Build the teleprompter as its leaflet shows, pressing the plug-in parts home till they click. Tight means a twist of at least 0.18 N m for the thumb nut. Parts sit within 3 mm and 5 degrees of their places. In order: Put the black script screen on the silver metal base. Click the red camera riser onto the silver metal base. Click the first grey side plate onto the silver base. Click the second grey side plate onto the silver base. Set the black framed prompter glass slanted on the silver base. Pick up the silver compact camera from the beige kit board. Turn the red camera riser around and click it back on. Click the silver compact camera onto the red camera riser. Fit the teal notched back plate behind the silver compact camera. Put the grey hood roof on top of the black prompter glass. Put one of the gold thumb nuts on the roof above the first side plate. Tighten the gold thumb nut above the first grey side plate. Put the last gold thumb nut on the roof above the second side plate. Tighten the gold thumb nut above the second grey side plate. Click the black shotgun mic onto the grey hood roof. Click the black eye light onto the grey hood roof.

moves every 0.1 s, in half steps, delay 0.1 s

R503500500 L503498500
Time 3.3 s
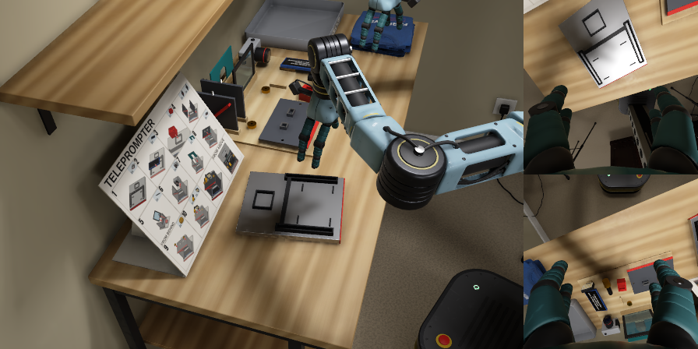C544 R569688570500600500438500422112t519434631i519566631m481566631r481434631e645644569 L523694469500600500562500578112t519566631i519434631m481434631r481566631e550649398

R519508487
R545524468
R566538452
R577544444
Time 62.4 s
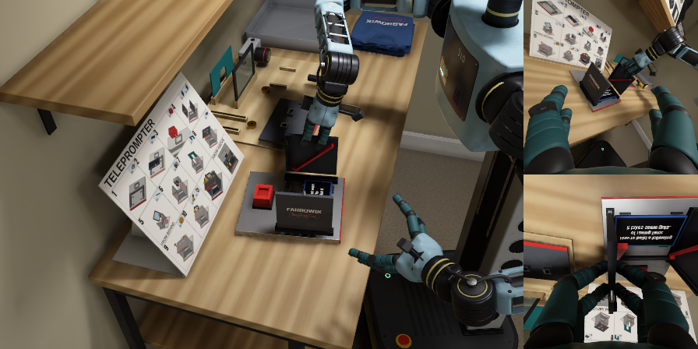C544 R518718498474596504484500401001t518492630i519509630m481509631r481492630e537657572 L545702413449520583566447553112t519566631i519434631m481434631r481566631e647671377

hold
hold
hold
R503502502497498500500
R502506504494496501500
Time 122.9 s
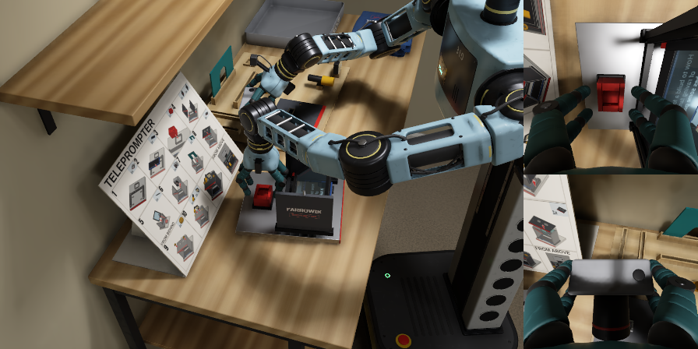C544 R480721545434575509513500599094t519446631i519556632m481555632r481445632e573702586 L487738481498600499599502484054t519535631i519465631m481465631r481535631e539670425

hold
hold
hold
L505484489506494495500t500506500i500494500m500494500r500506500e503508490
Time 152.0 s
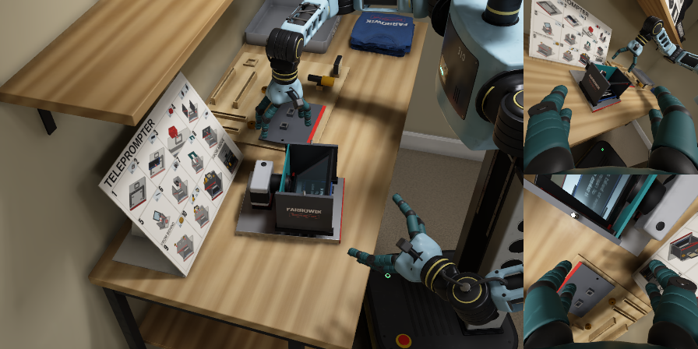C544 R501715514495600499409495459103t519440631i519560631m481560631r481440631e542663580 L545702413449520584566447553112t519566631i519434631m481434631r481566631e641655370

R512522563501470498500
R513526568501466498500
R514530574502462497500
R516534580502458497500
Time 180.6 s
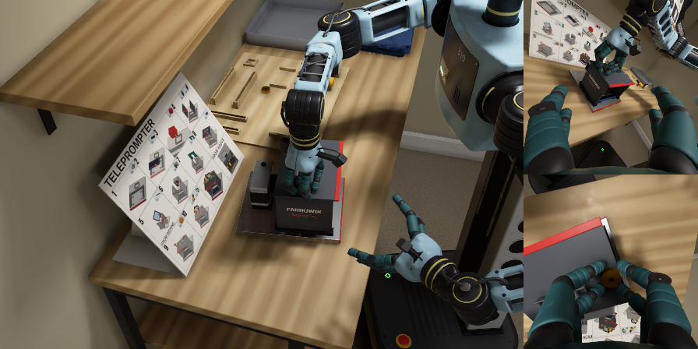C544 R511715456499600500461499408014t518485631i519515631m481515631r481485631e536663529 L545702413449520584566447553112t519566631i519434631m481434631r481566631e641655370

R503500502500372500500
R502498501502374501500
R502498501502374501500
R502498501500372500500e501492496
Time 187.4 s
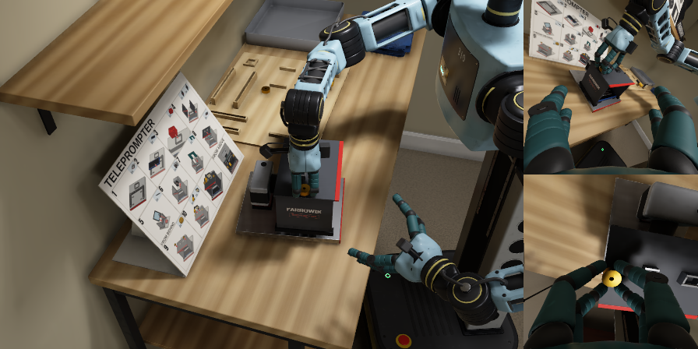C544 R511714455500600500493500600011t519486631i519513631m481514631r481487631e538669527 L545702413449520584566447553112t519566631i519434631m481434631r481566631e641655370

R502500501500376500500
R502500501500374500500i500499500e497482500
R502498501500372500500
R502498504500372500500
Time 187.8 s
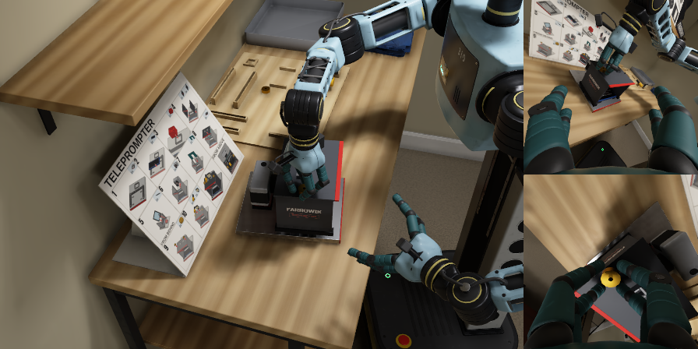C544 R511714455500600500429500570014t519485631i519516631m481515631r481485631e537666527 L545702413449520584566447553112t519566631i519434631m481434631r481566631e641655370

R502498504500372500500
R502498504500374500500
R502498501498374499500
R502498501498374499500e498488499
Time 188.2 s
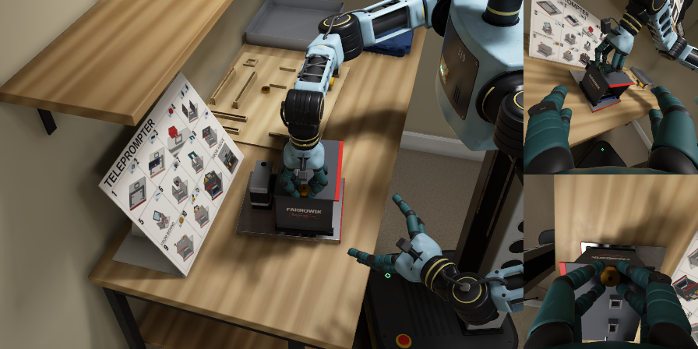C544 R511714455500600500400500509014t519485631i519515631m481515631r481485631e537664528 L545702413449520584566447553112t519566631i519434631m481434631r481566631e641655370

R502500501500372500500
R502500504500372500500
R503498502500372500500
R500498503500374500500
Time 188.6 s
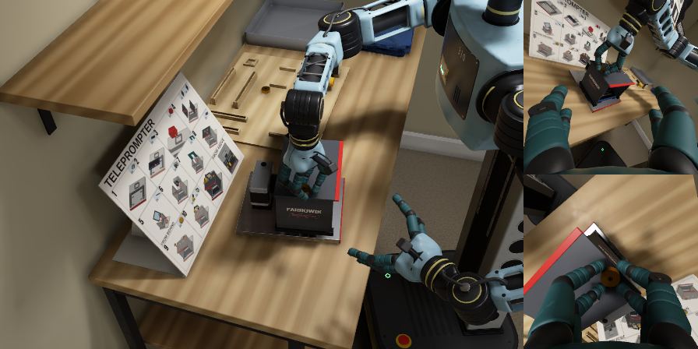C544 R511714455500600500430500429014t519485631i519515631m481515631r481485631e536663528 L545702413449520584566447553112t519566631i519434631m481434631r481566631e641655370

R500498503500374500500e500490497
R502500501500372500500
R503498502500372500500
R503498502500372500500
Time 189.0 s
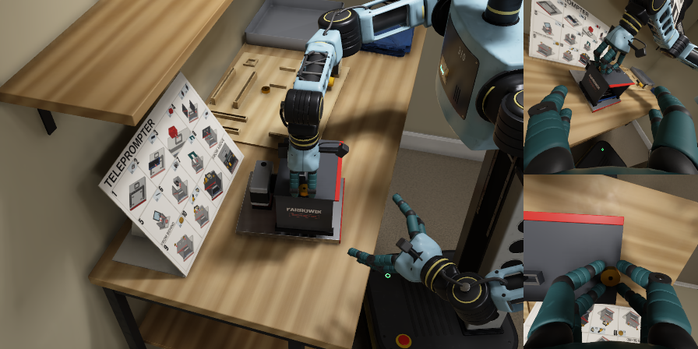C544 R511714455500600500500500400014t519485631i519515631m481515631r481485631e536662528 L545702413449520584566447553112t519566631i519434631m481434631r481566631e641655370

R502498504500374500500e498488499
R500498503500374500500
R502498501500372500500
R502498501500372500500
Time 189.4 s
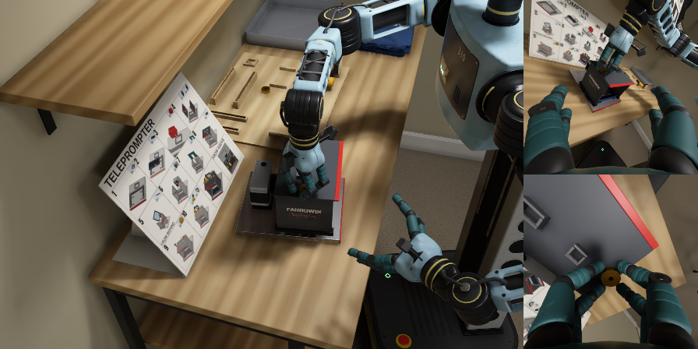C544 R511714455500600500571500429014t519485631i519515631m481515631r481485631e536660528 L545702413449520584566447553112t519566631i519434631m481434631r481566631e641655370

R503500502500372500500
R503500502500374500500
R503500502499374502500e498490499
R502498501499372502500
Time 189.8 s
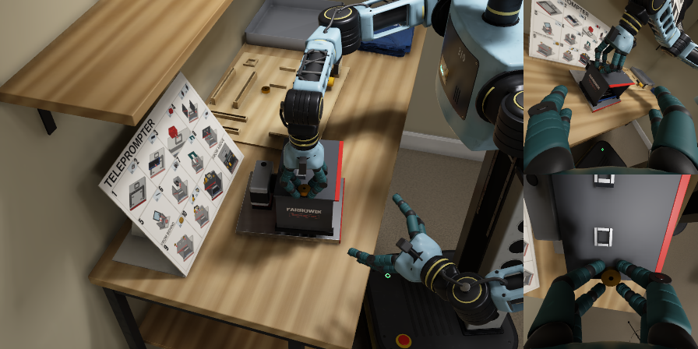C544 R511714455500600500600500490014t519485631i519515631m481515631r481485631e536660528 L545702413449520584566447553112t519566631i519434631m481434631r481566631e641655370

R500498503499372502500
R502498504500372500500
R502498504500380500500
R503498502500416500500
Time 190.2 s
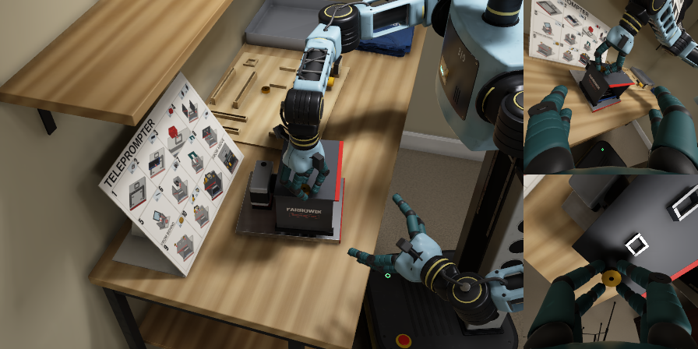C544 R511714455500600500571500571014t519485631i519515631m481515631r481485631e536659528 L545702413449520584566447553112t519566631i519434631m481434631r481566631e641655370

hold
hold
hold
hold
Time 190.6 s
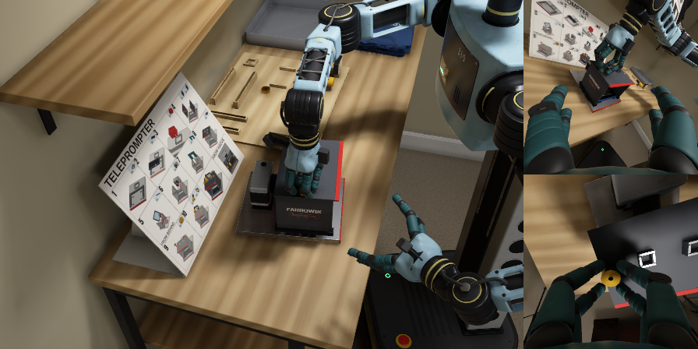C544 R511714455500600500541500591014t519485631i519515631m481515631r481485631e536659528 L545702413449520584566447553112t519566631i519434631m481434631r481566631e641655370

Rt500505500i500495500m500496500r500505500
hold
R500500503500502500500t500505500i500495500m500496500r500505500
Rt500505500i500495500m500496500r500505500
R503500502500506500500t500505500i500495500m500496500r500505500
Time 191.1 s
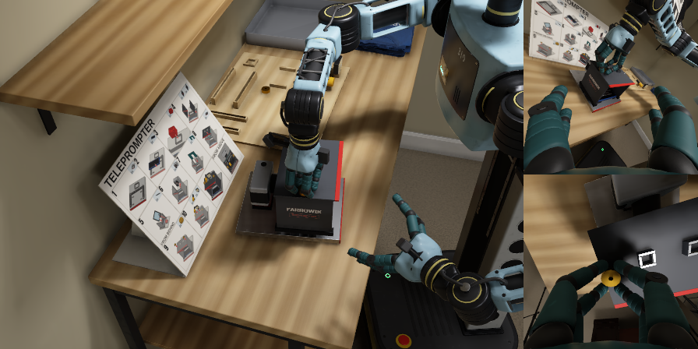C544 R511714455500600500541500591006t519489631i519512631m481512631r481488631e536659528 L545702413449520584566447553112t519566631i519434631m481434631r481566631e641655370

R503500502500514500500t500505500i500495500m500501500r500505500
R502498501500548500500t500501499i500498499m500498499r500502499e501494498
R500498503500586500500t500502499i500496498m500495498r500505498
R502498504500614500500t500502498
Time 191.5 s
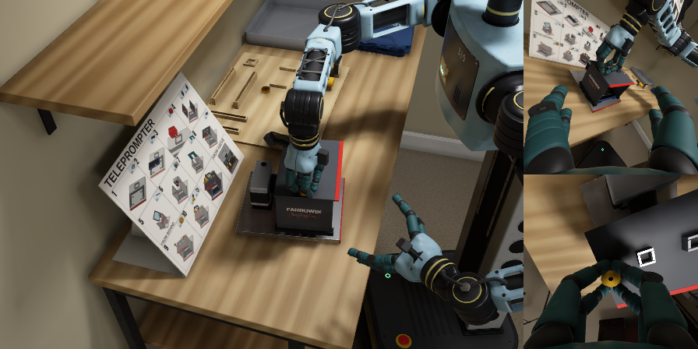C544 R511714455500600500551500586000t519494631i519508632m481511631r481492632e536659528 L545702413449520584566447553112t519566631i519434631m481434631r481566631e641655370

R502498504500624500500t500504499i500494498m500494498r500505498
R503500502500628500500t500504498i500494498m500494498r500505498
R502500501500628500500e502502497
R502498501500628500500t500504498
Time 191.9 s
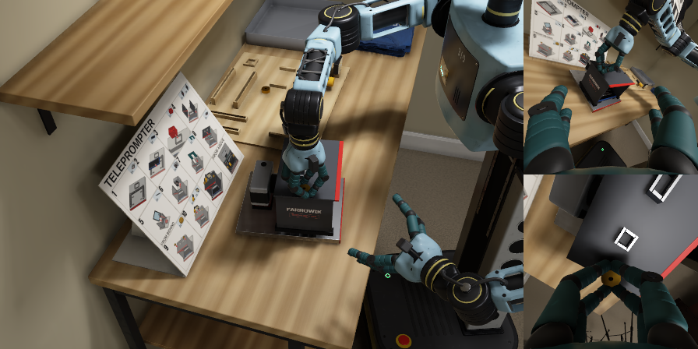C544 R511714455500600500592500540000t519494631i519506631m481508630r481494630e536660528 L545702413449520584566447553112t519566631i519434631m481434631r481566631e641655370

R500498503500626500500
R503498502500626500500
R503498502500626500500
R502498501500628500500e501500498
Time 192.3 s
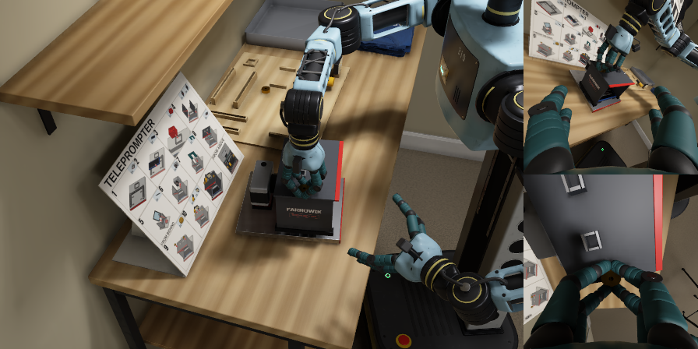C544 R511714455500600500589500455000t519494631i519506631m481508630r481495630e536660528 L545702413449520584566447553112t519566631i519434631m481434631r481566631e641655370

R502498501500628500500
R502498501500628500500
R502498501500626500500
R500500503500626500500
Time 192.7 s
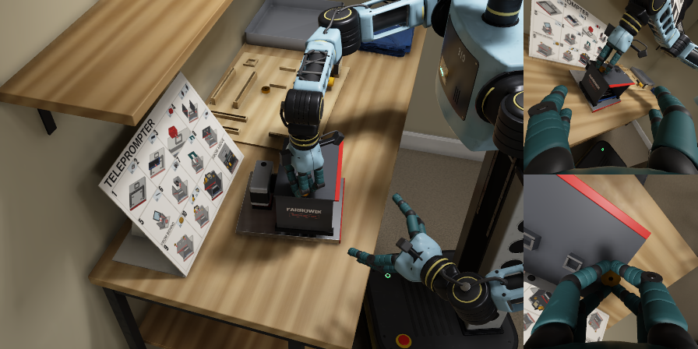C544 R511714455500600500532500405000t519494631i519506631m481508630r481495630e536661528 L545702413449520584566447553112t519566631i519434631m481434631r481566631e641655370

R500500503500628500500e501502498
R500498503500628500500
R502498501500628500500
R502498501500626500500
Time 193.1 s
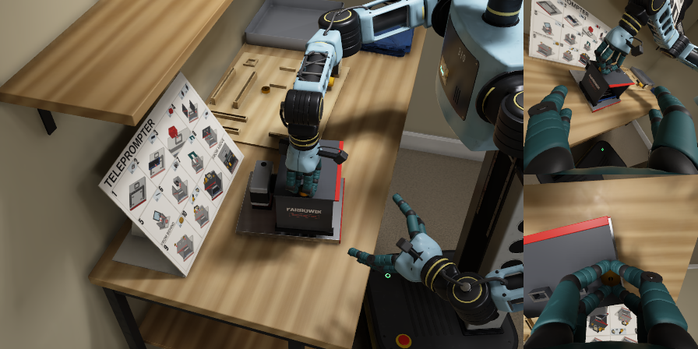C544 R511715455500600500465500406000t519493631i519506631m481508630r481495630e536662528 L545702413449520584566447553112t519566631i519434631m481434631r481566631e641655370

R500498503500626500500
R502500504499626502500
R502498501499628502500e501506498
R502498501500628500500
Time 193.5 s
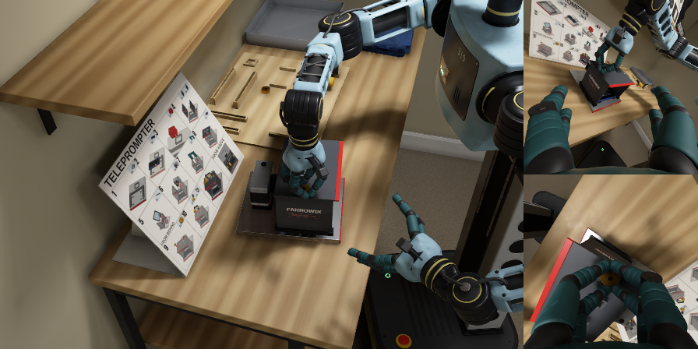C544 R511715455500600500406500467000t519493631i519506631m481508630r481495630e536664528 L545702413449520584566447553112t519566631i519434631m481434631r481566631e641655370

R500500503500628500500
R502500501500626500500
R502498501500626500500e502506497
R502498501500626500500
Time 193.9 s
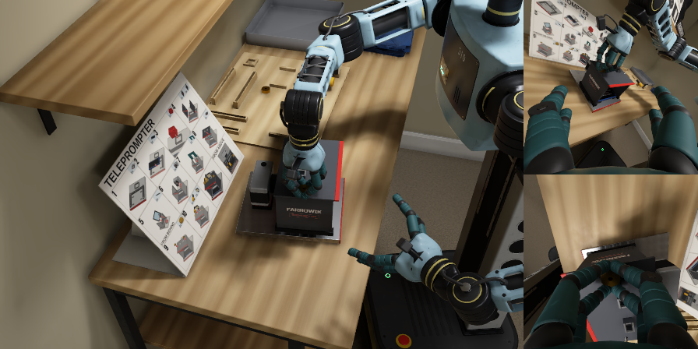C544 R511715455500600500406500535000t519493631i519506631m481508630r481495630e537666528 L545702413449520584566447553112t519566631i519434631m481434631r481566631e641655370

R502498501500628500500
R502498501500628500500
R502498501502620501500
R502498501500584500500
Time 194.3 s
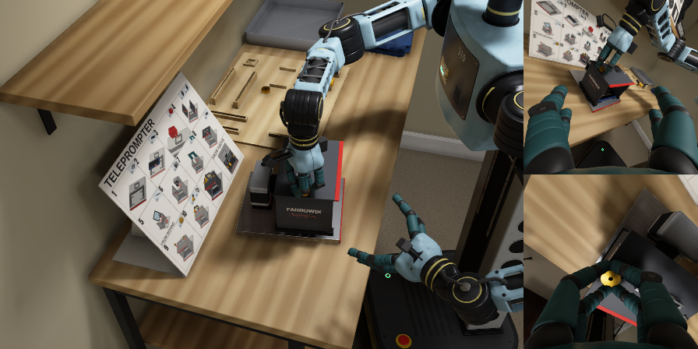C544 R511715455500600499458501591000t519493631i519506631m481508630r481495630e537667527 L545702413449520584566447553112t519566631i519434631m481434631r481566631e641655370

hold
hold
hold
hold
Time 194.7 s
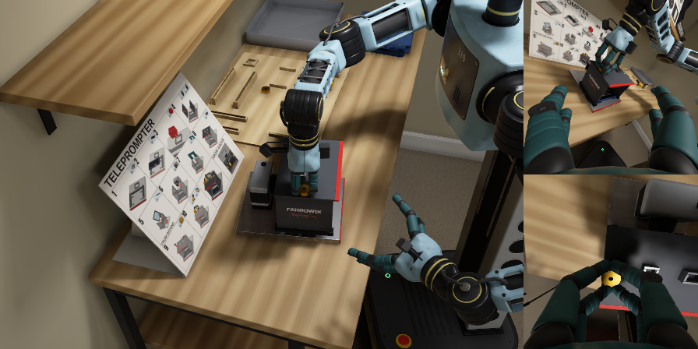C544 R511715455500600499503501600000t519493631i519506631m481508630r481495630e538669527 L545702413449520584566447553112t519566631i519434631m481434631r481566631e641655370

Rt500503499i500496498m500496498r500503498
Rt500501500i500499500m500499500r500501500
R500498503500496500500t500499500i500501500m500501500r500499500
R502498504500488500500t500497500i500503500m500503500r500497500e497490500
R502500504500452500500t500495500i500505500m500505500r500495500
R500500503500414500500t500494500i500509500m500508500r500490500
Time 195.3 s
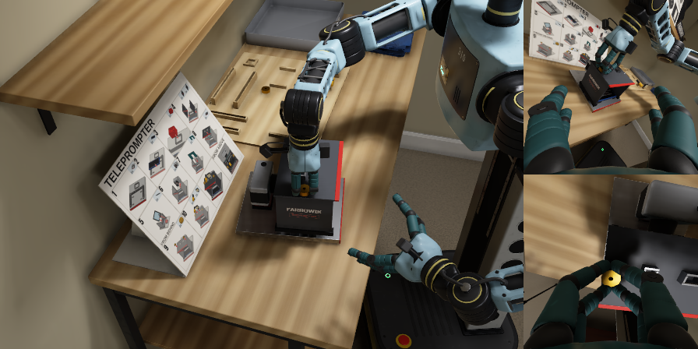C544 R511715455500600500498500600000t519491631i519508631m481510631r481493631e538668527 L545702413449520584566447553112t519566631i519434631m481434631r481566631e641655370

R502500501500386500500t500495500i500508500m500505500r500490500
R502498501499376502500i500505500r500491500
R503498502499374502500i500501500r500498500e496486502
R503498502499374502500
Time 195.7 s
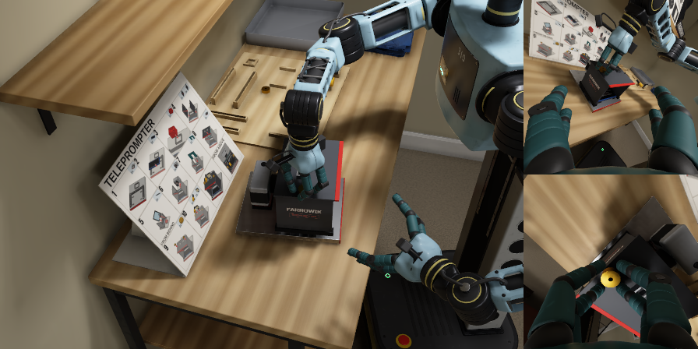C544 R511715455500600500443500582013t519486631i519515631m481515631r481484631e537667527 L545702413449520584566447553112t519566631i519434631m481434631r481566631e641655370

R503498502500372500500
R500498503500372500500r500502500
R500498503500372500500t499499500
R502498501500374500500e500490500
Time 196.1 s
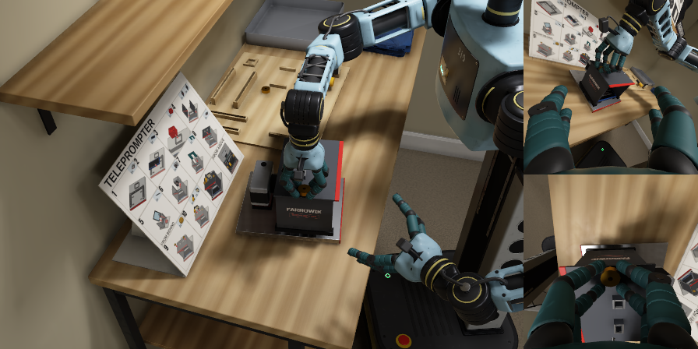C544 R511715455500600500400500509013t519486631i519515631m481515631r481485631e537665528 L545702413449520584566447553112t519566631i519434631m481434631r481566631e641655370

R503500502500374500500
R502500504500374500500
R502498504500372500500e498490499
R502498501500372500500
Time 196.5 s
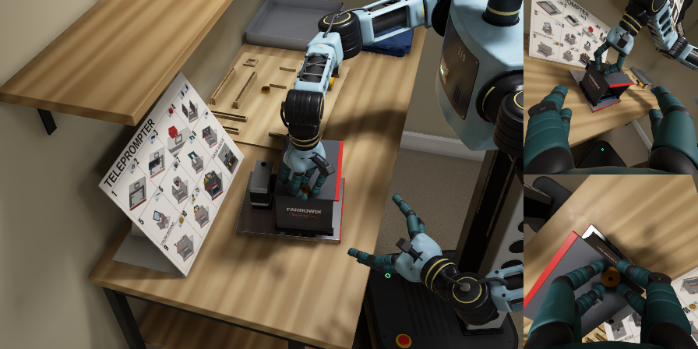C544 R511715455500600500423500436014t518485631i519515631m481515631r481485631e536664528 L545702413449520584566447553112t519566631i519434631m481434631r481566631e641655370

R502498501500372500500
R502500501500374500500
R503498502500374500500e498488499
R502498504500372500500
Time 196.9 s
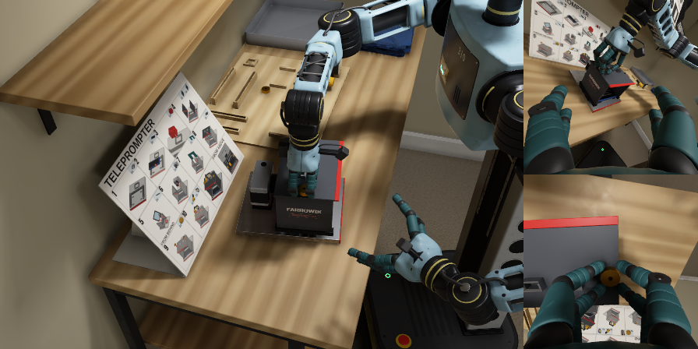C544 R511715455500600500491500400014t518485631i519515631m481515631r481485631e536662528 L545702413449520584566447553112t519566631i519434631m481434631r481566631e641655370

R502498504500372500500
R502498501500372500500
R502500501500374500500
R502500501500374500500e501490496
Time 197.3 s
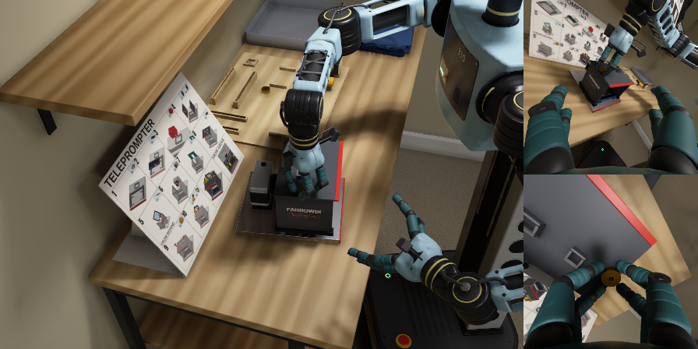C544 R511715455500600500564500423014t518485631i519515631m481515631r481485631e536661528 L545702413449520584566447553112t519566631i519434631m481434631r481566631e641655370

R503498502500374500500
R502498504499372502500
R502498504499372502500
R500498503499372502500
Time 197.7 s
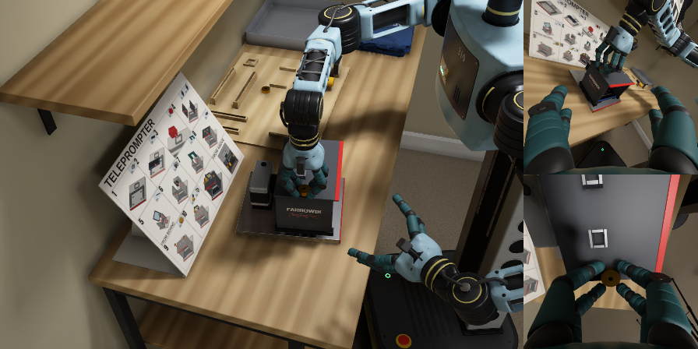C544 R511715455500600500600500490014t518485631i519515631m481515631r481485631e536660528 L545702413449520584566447553112t519566631i519434631m481434631r481566631e641655370

R502498501500372500500
R502498501500372500500e501490496
R503500502500374500500
R503498502499380502500
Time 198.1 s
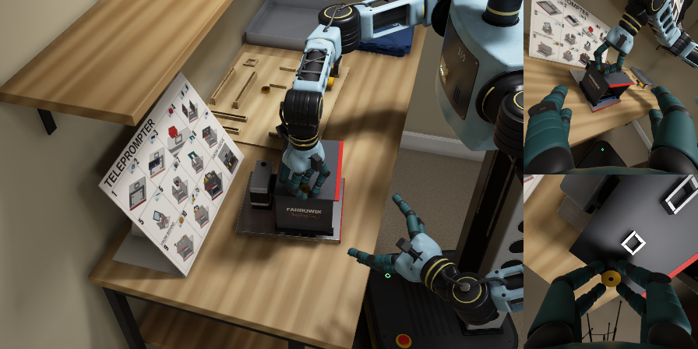C544 R511715455500600500583500556014t518485631i519515631m481515631r481485631e536659528 L545702413449520584566447553112t519566631i519434631m481434631r481566631e641655370

R503500502499416502500
hold
hold
R502498501500498500500
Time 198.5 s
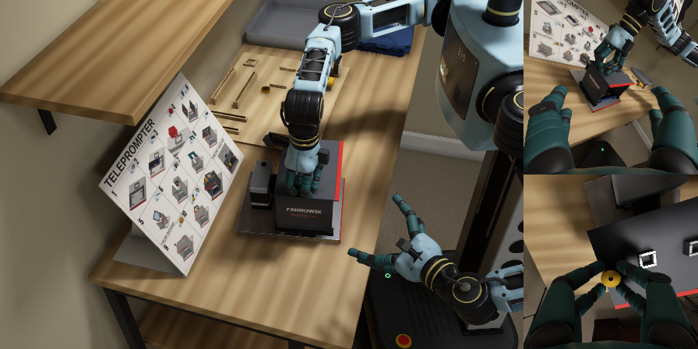C544 R511715455500600500541500591014t518485631i519515631m481515631r481485631e536659528 L545702413449520584566447553112t519566631i519434631m481434631r481566631e641655370

hold
hold
R502498504t500504500i500495500m500496500r500504500
R502498504500502500500
Rt500504500i500495500
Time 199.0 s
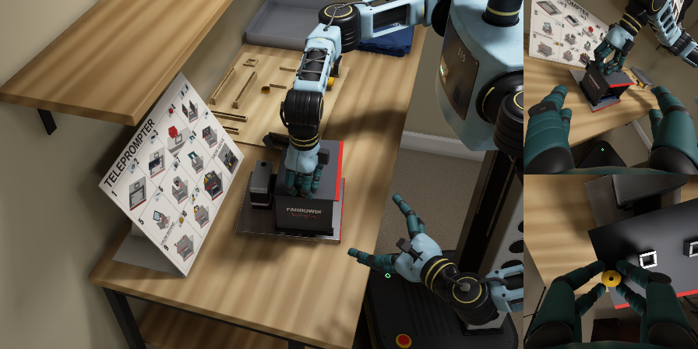C544 R511715455500600500540500592013t518485631i519514631m481515631r481486631e536659528 L545702413449520584566447553112t519566631i519434631m481434631r481566631e641655370

R503498502500502500500t500505500i500495500m500496500r500504500
R503498502500504500500i500495500r500504500
R503500502500514500500t500505500i500495500m500496500
R503500502500550500500t500505500i500499500m500501500r500499500
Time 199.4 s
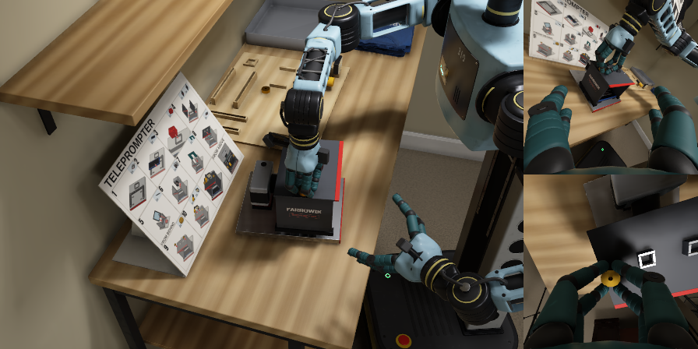C544 R511714455500600500541500591003t518490631i519509631m481511631r481490631e536659528 L545702413449520584566447553112t519566631i519434631m481434631r481566631e641655370

R503500502500588500500t500503499i500496498m500496499r500503499
R502500501500614500500t500503498i500494497m500494498r500506498e501498496
R502498501500624500500t500505498i500492497m500492498r500508498
R502498504500626500500t500505498m500494498
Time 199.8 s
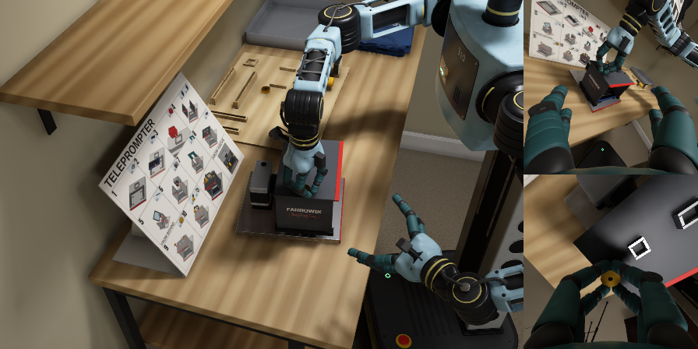C544 R511715455500600500576500565000t518493631i519506631m481508630r481493630e536659528 L545702413449520584566447553112t519566631i519434631m481434631r481566631e641655370

R502498504500626500500r500504498
R502498504500626500500i500493497r500505498
R502498504500628500500
R502498504500628500500e500502493
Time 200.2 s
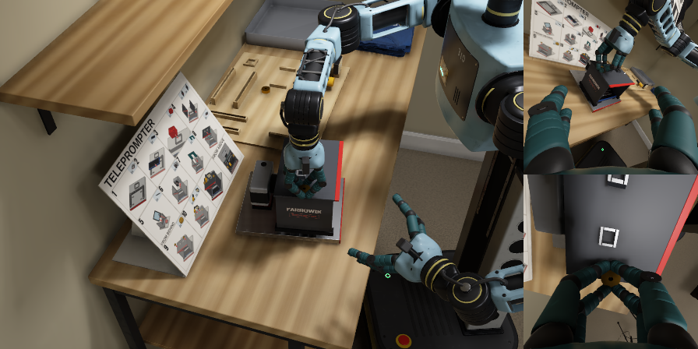C544 R511715455500600500600500502000t518493631i519506631m481508631r481494630e536660529 L545702413449520584566447553112t519566631i519434631m481434631r481566631e641655370

R503498502501628498500
R502498501500628500500
R502498504500626500500
R502498504500626500500e501504496
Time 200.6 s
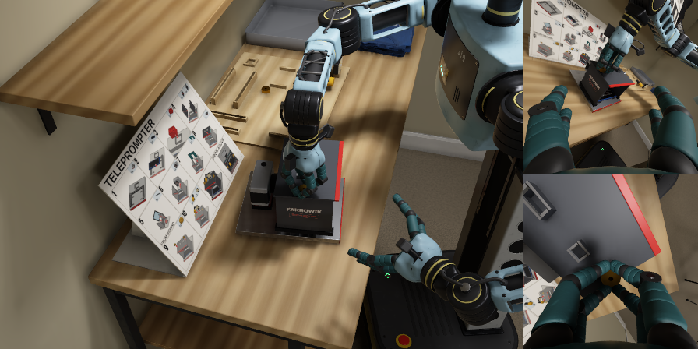C544 R511715455500600500565500424000t518493631i519506631m481508631r481494630e536661528 L545702413449520584566447553112t519566631i519434631m481434631r481566631e641655370

R500498503500626500500
R502498501500628500500m500494497r500504498
R503498502500628500500e501502496
R502498504500628500500m500494498
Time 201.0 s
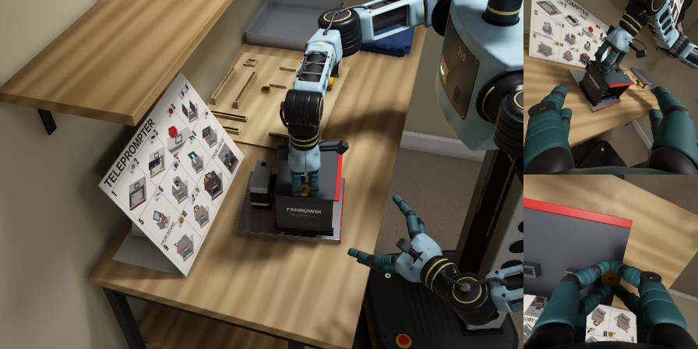C544 R511715455500600500493500400000t518493631i519506631m481508631r481494630e536662528 L545702413449520584566447553112t519566631i519434631m481434631r481566631e641655370

R500498503500626500500
R500498503500626500500
R502498504500628500500
R502498504500628500500r500505498e501506496
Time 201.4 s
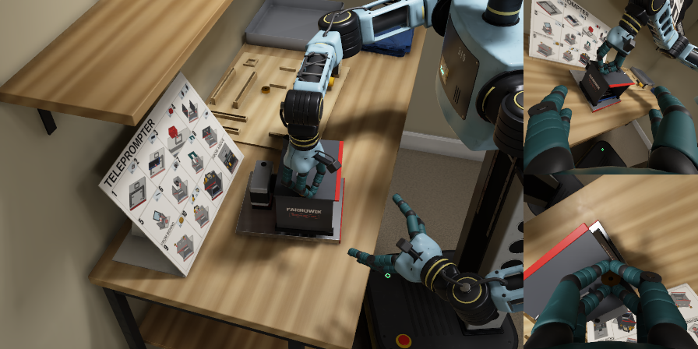C544 R511715455500600500432500427000t519493631i519506631m481507631r481494630e536663528 L545702413449520584566447553112t519566631i519434631m481434631r481566631e641655370

R502498504502628501500
R502498504502626501500
R502498504500626500500e501504496
R502498504499626502500
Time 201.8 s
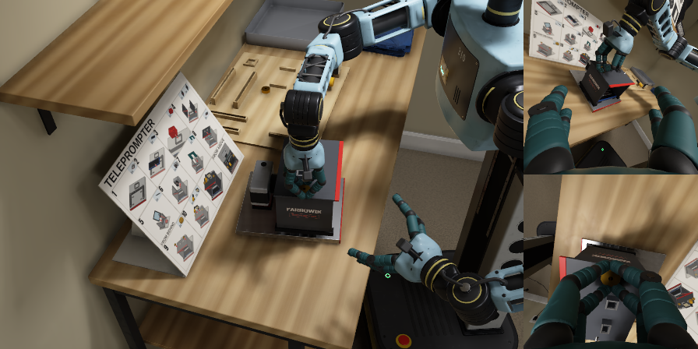C544 R511715455501600500400501496000t519493631i519506631m481507631r481494630e537664528 L545702413449520584566447553112t519566631i519434631m481434631r481566631e641655370

R502498504499628502500
R502498504500628500500
R503498502500628500500
R503498502502626501500e503506492
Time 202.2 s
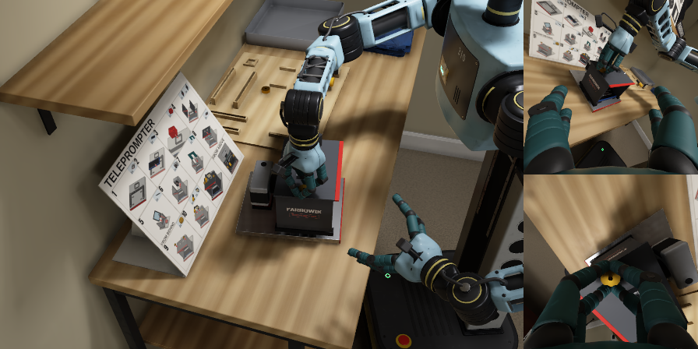C544 R511715455500600500433501574000t519493631i519505631m481507631r481494630e537666528 L545702413449520584566447553112t519566631i519434631m481434631r481566631e641655370

R503498502502620501500
R503498502500584500500
hold
hold
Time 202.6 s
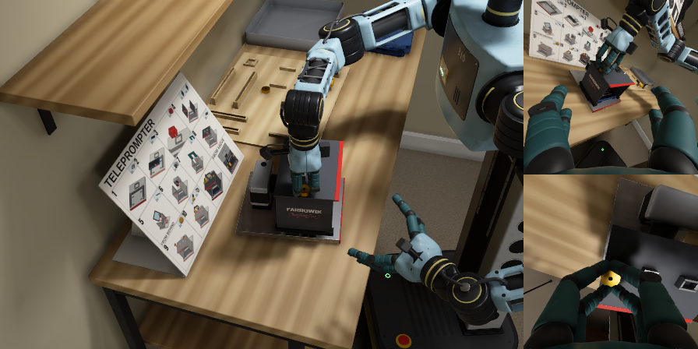C544 R511715455500600500497500600000t519493631i519505631m481507631r481494630e537668527 L545702413449520584566447553112t519566631i519434631m481434631r481566631e641655370

Rt500504498i500495498m500497498r500503498
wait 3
Rr500503499
hold
hold
Rt500502499i500497499m500498499r500502499
Rt499500500i500499500m500501500r500500499
R503498502500498500500t500498500i500502500m500502500r500498500
R503498502500488500500t500496500i500504500m500504500r500496500
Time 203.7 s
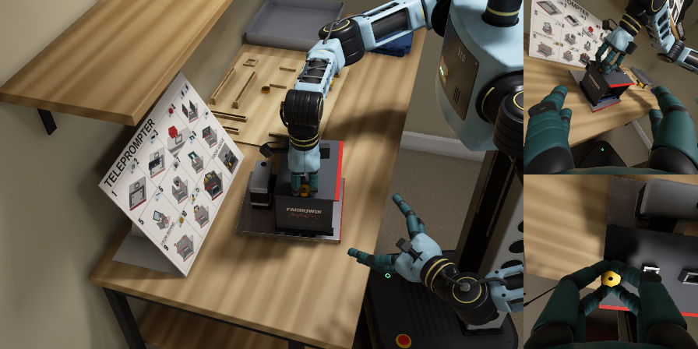C544 R511715455500600500503500600000t519492631i519506631m481508630r481493630e537668527 L545702413449520584566447553112t519566631i519434631m481434631r481566631e641655370

R503498502500452500500t500493500i500510500m500507501r500492501
R503498502500414500500t500493500i500511500r500491501
R503498502500386500500t500496500i500510500e499488502
R502498501500376500500t500499500i500504500r500498500
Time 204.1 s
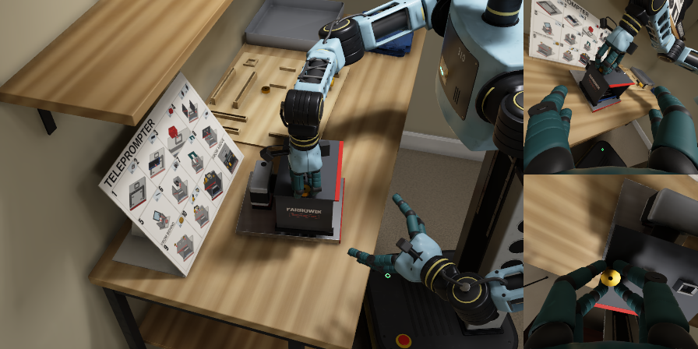C544 R511715455500600500478500597011t519486631i519513631m481513631r481487631e537668527 L545702413449520584566447553112t519566631i519434631m481434631r481566631e641655370

R500498503500374500500i500499500
R500498503498372499500i500498500r500501500e497486500
R502498504498372499500
R502498504497372500500
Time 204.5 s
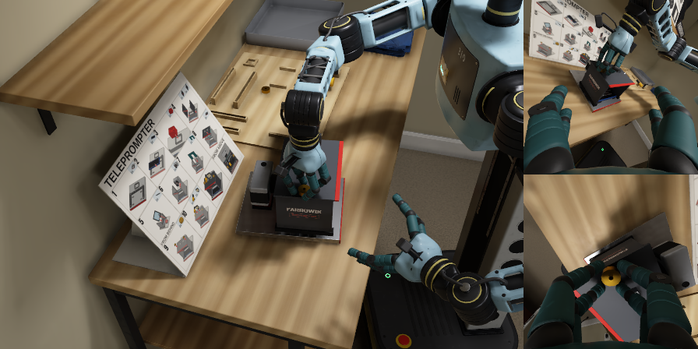C544 R511715455500600501416500555015t519485631i519516631m481515631r481484631e537665527 L545702413449520584566447553112t519566631i519434631m481434631r481566631e641655370

R502498501497374500500
R502500501500374500500
R500500503500374500500e498484496
R503500502500372500500
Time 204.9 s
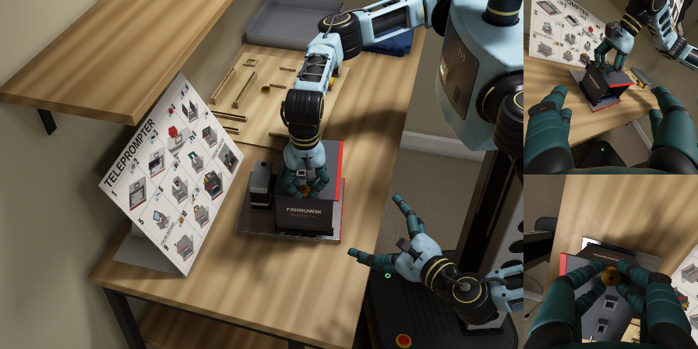C544 R511715455500600500401500489014t519485631i519515631m481515631r481485631e536664528 L545702413449520584566447553112t519566631i519434631m481434631r481566631e641655370

R503498502500372500500
R503498502500372500500
R500498503500374500500
R500498503500374500500
